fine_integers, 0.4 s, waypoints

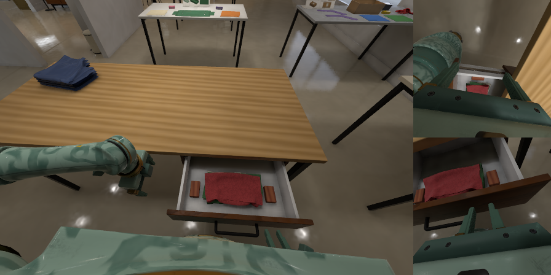R 184 -219 807, 74 2 -67, 2 -100 0, 30. L 308 232 915, 14 -1 -99, 99 1 14, 100. Base. Camera 122 6 1421, 60 5 -80, 8 -100 0
18429,-21903,80726,-28608,-245,-12748,2992,30826,23179,91452,21347,21576,1342,9993,0,0,0

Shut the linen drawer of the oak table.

18191,-21597,78328,-28607,-238,-12730,2992,30710,23565,91619,21358,21579,1414,9993,-2,-46,0
